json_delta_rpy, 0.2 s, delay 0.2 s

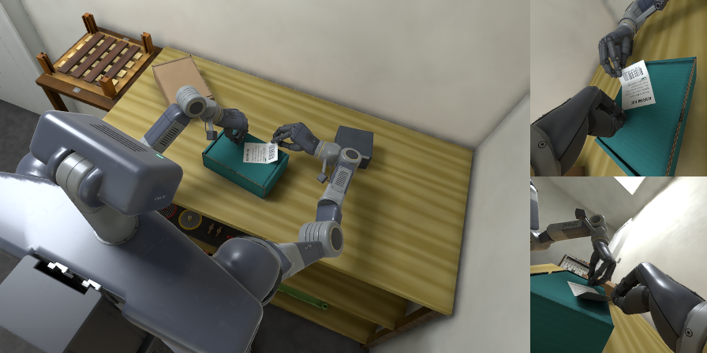R 589 -70 102, -4 82 -56, 11 56 82, 0, tips 13 42 124, 21 48 125, 5 49 125, -13 47 122, -27 49 109. L 543 43 88, 4 -4 -100, -69 72 -6, 0, tips 14 -44 123, 22 -48 125, 4 -49 124, -12 -51 122, -28 -53 110. Base. Camera -114 -290 1053, 50 17 -85, 42 -91 7

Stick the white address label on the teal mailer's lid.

{"right": {"position": {"x": -1.0, "y": 1.9, "z": 3.9}}}
